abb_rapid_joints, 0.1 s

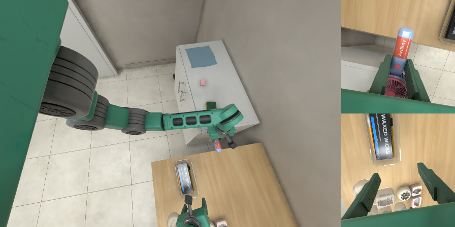R joints -12 -52 33 123 153 104 56, 289 -150 161, 28 16 -95, 93 22 31, 80. L joints -7 -14 47 72 153 121 -123, 469 116 156, 8 -25 -96, -100 2 -9, 28. Torso joints 369. Base. Camera 208 55 816, 5 36 -93, 99 -14 0
T_ROB_R: MoveAbsJ [-12.4,-52.2,32.7,123.1,152.8,103.9,56.0], vmax, fine, tool0;
T_ROB_R: g_MoveTo 80.4;
T_ROB_L: MoveAbsJ [-7.4,-14.5,47.4,71.8,152.6,120.7,-122.8], vmax, fine, tool0;
T_ROB_L: g_MoveTo 28.3;
Set_torso [369.3];
Set_base [0.0,0.0,0.0];

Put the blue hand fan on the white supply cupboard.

T_ROB_R: MoveAbsJ [-12.5,-52.0,32.8,123.0,152.7,104.0,56.1], vmax, fine, tool0;
T_ROB_L: MoveAbsJ [-7.3,-14.4,47.5,71.8,152.6,120.9,-123.0], vmax, fine, tool0;
T_ROB_L: g_MoveTo 0.0;
Set_base [40.0,40.0,0.0];
